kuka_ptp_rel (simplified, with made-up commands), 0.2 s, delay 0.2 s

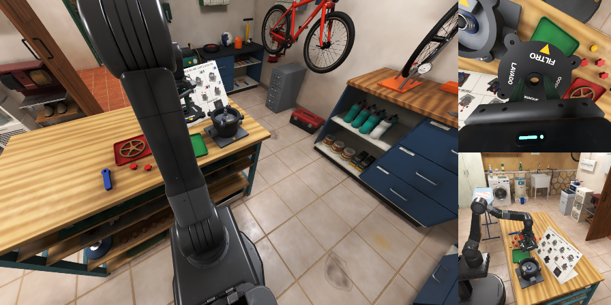R joints 0 28 73 0 79 -36, 563 -60 188, 0 0 -100, -59 81 0, 37. Torso joints 386. Base. Camera -95 -28 586, 62 -24 -74, -36 -93 0

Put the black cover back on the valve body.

PTP_REL {A1 5.17, A2 0.96, A3 -2.55, A4 0.01, A5 1.58, A6 -5.17}
GRIP(26.4)
